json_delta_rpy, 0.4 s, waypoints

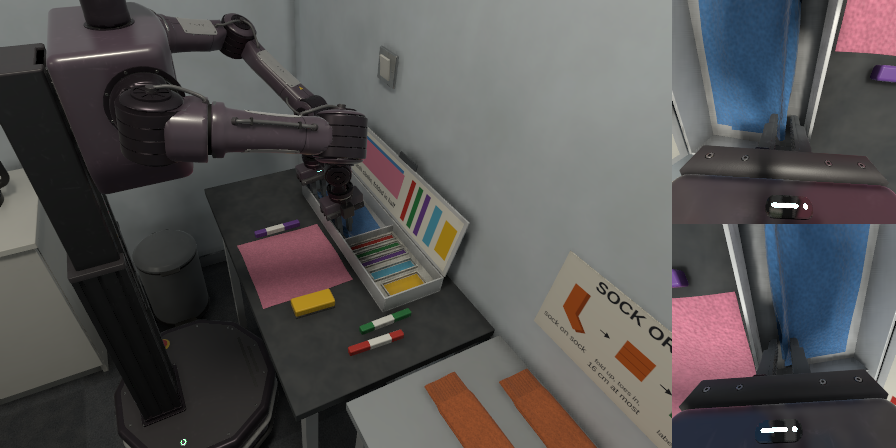R 504 -60 28, 13 0 -99, 99 -1 13, 17. L 503 111 29, 13 0 -99, -99 0 -13, 17. Base. Camera 56 -884 847, 34 68 -65, 90 -43 3

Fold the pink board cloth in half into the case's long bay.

{"right": {"position": {"x": -14.0, "y": -5.3, "z": 53.9}, "rotation": {"roll": 0.1, "pitch": 7.1, "yaw": 0.0}}, "left": {"position": {"x": -17.8, "y": -7.2, "z": 57.4}, "rotation": {"roll": -0.2, "pitch": 7.1, "yaw": 0.0}}}
